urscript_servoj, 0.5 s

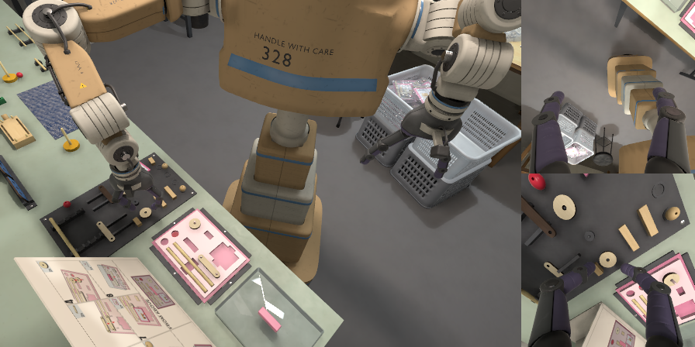R joints 86 46 -105 97 -72 -6 34, 377 -335 48, 0 0 -100, -29 96 0, 36, tips 0 -27 146, 0 26 147. L joints 142 33 -118 129 -65 34 -87, 299 232 290, 0 0 -100, 0 -100 0, 126, tips 0 75 146, 0 -74 147. Torso joints 535. Base. Camera 748 -13 757, -61 -5 -79, -18 98 8
servoj([1.4972, 0.8063, -1.8303, 1.6987, -1.2549, -0.0996, 0.5920]) # right
rq_move(182) # right
set_thumb([0.000, -0.027, 0.146]) # right
set_index([0.000, 0.026, 0.147]) # right
servoj([2.4784, 0.5748, -2.0547, 2.2507, -1.1412, 0.5939, -1.5195]) # left
rq_move(0) # left
set_thumb([0.000, 0.075, 0.146]) # left
set_index([0.000, -0.074, 0.147]) # left
set_torso([0.535])
set_base([0.000, 0.000, 0.0000])

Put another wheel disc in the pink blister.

servoj([1.4519, 0.7897, -1.8801, 1.6484, -1.1668, -0.1276, 0.5629]) # right
set_base([0.000, 0.000, -0.0001])
